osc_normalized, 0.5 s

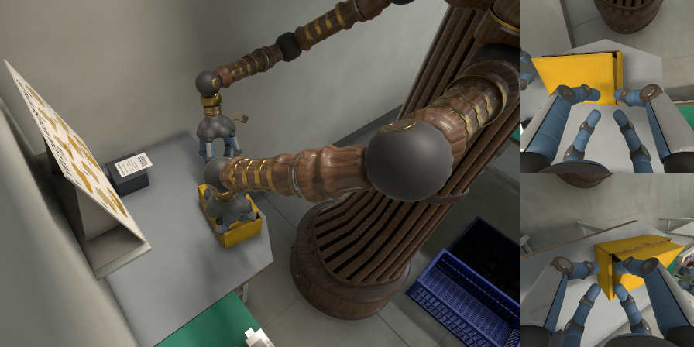R 663 -18 923, -11 46 -88, 48 80 36, 42, tips 0 -31 179, 31 0 178, 0 31 178, -31 0 179. L 652 221 963, -10 -27 -96, -89 46 -4, 40, tips 0 30 179, 29 0 179, 0 -30 179, -30 0 179. Base. Camera 699 798 1808, -14 -65 -75, -99 14 6

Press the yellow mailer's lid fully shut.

[0.101, -0.073, 0.032, -0.187, -0.413, 0.268, 0.56, 0.000, 0.000, 0.000, 0.000, 0.000, 0.000, 0.000, 0.000, 0.000, 0.000, 0.000, 0.000, -0.251, -0.472, 0.027, 0.136, 0.288, 0.053, 0.59, 0.000, 0.000, 0.000, 0.000, 0.000, 0.000, 0.000, 0.000, 0.000, 0.000, 0.000, 0.000, 0.000, 0.000, 0.000]
